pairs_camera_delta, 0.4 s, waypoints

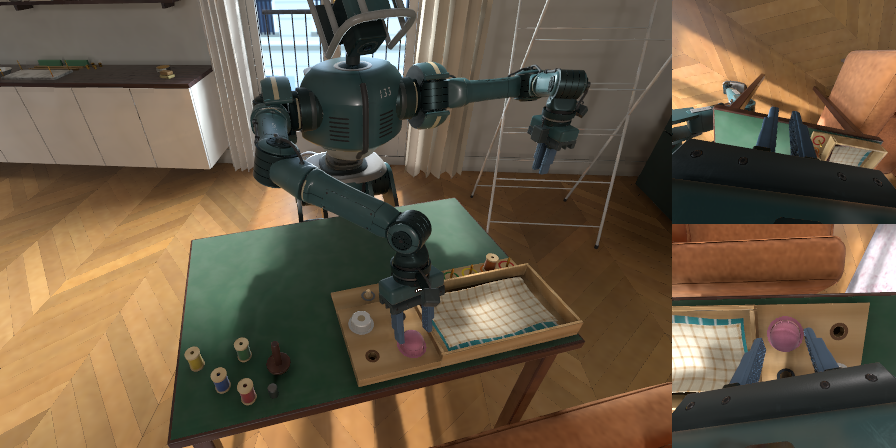R 148 202 711, 12 90 41, -91 27 -33, 52. L 529 -147 965, 4 80 60, 23 58 -78, 16. Base. Camera 666, -3 -80 -61

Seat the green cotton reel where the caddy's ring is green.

R: position x=-16 y=-21 z=-17 rotation rx=-0.2 ry=+1.0 rz=+0.3 | L: position x=+0 y=+0 z=+0 | base forward=+0 left=+0 turn_left=+0.0
